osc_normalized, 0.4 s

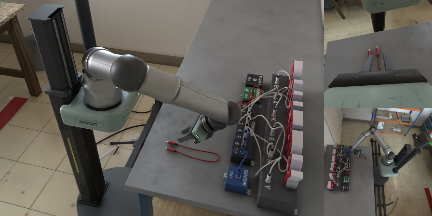R 382 -89 880, -69 10 -72, 14 99 0, 30. Base. Camera 589 -947 1764, -24 72 -65, 96 28 -4

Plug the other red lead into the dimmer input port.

[-0.008, -0.014, -0.014, 0.011, 0.013, 0.010, 0.45, 0.000, 0.000, 0.000]
